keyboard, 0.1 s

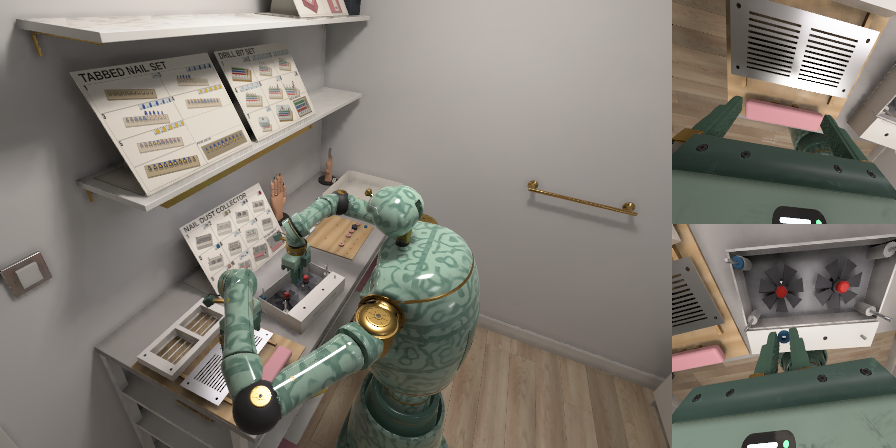R -77 820 903, 1 100 1, 42 -1 91, 16. L -198 817 636, -1 100 -1, 43 1 90, 110. Base. Camera 971, 4 55 84, 100 -7 0

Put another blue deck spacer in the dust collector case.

R> a8 f3 s15 x16
